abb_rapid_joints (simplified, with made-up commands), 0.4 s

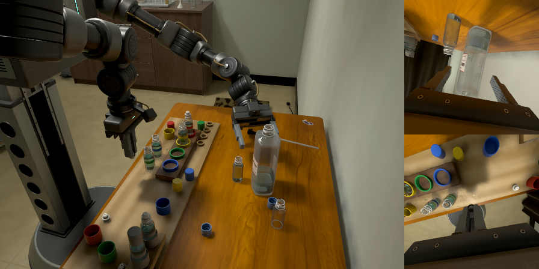R joints 100 25 -115 126 -68 -4 9, 408 -176 118, 0 0 -100, 0 -100 0, 11. L joints 58 11 -62 51 -30 14 43, 729 -35 115, 41 -86 -32, 90 43 0, 90. Torso joints 708. Base. Camera 794 -728 590, -26 79 -55, 95 31 -2
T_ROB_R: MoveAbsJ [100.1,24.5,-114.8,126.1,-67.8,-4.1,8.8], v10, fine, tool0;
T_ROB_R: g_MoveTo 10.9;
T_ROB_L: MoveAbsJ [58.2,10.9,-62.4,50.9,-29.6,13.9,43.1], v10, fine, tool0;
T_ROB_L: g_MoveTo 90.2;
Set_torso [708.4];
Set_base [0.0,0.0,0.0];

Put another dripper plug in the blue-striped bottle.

T_ROB_R: MoveAbsJ [100.6,11.3,-109.8,118.0,-69.4,1.3,15.2], v300, fine, tool0;
T_ROB_R: g_MoveTo 7.1;
T_ROB_L: MoveAbsJ [58.1,10.9,-62.4,50.9,-29.6,13.9,43.1], v10, fine, tool0;
Set_base [-0.1,0.0,0.0];
